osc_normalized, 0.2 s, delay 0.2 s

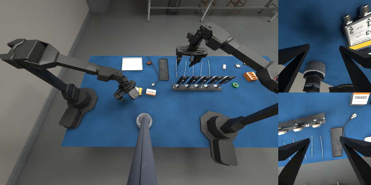R 348 -174 216, 0 -2 -100, -5 100 -2, 66. L 128 132 67, -13 -18 -98, 85 -53 -2, 66. Camera -99 12 647, 43 9 -90, 20 -98 0

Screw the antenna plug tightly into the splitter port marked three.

[0.000, 0.000, 0.000, 0.003, -0.001, 0.001, -1.00, 0.047, -0.042, -0.043, 0.124, -0.074, 0.104, -0.99]
